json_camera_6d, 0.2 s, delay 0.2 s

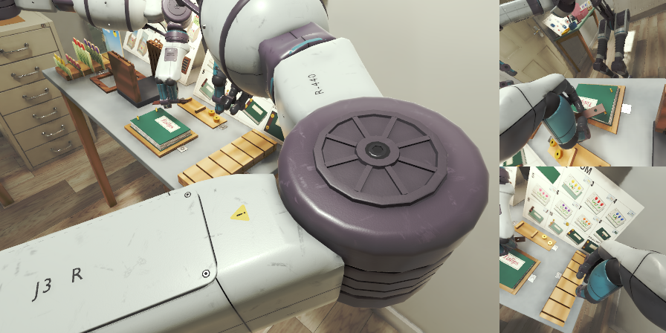R -53 -140 700, -29 83 47, 63 -20 75, 14, tips 21 40 153, 34 75 154, 10 75 155. L -232 -188 915, -6 71 70, -1 -70 71, 4, tips 24 -39 134, 27 -71 135, 9 -55 80. Base. Camera 578, 6 -72 -69
{"right": {"position": [-0.053, -0.140, 0.700], "rotation": [-0.721, -0.514, 0.465, 0.629, -0.203, 0.751], "gripper": 0.014, "thumb": [0.021, 0.040, 0.153], "index": [0.034, 0.075, 0.154], "middle": [0.010, 0.075, 0.155]}, "left": {"position": [-0.232, -0.188, 0.915], "rotation": [-0.998, -0.037, -0.051, -0.011, -0.700, 0.714], "gripper": 0.004, "thumb": [0.024, -0.039, 0.134], "index": [0.027, -0.071, 0.135], "middle": [0.009, -0.055, 0.080]}, "base": [0.000, 0.000, 0.000]}

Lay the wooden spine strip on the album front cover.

{"right": {"position": [-0.053, -0.140, 0.700], "rotation": [-0.721, -0.514, 0.465, 0.629, -0.203, 0.750], "gripper": 0.014, "thumb": [0.021, 0.041, 0.153], "index": [0.034, 0.074, 0.154], "middle": [0.010, 0.075, 0.154]}, "left": {"position": [-0.255, -0.180, 0.904], "rotation": [-0.945, 0.186, -0.268, -0.322, -0.671, 0.668], "gripper": 0.000, "thumb": [0.025, -0.045, 0.131], "index": [0.028, -0.067, 0.134], "middle": [0.009, -0.056, 0.079]}, "base": [0.000, 0.000, 0.000]}
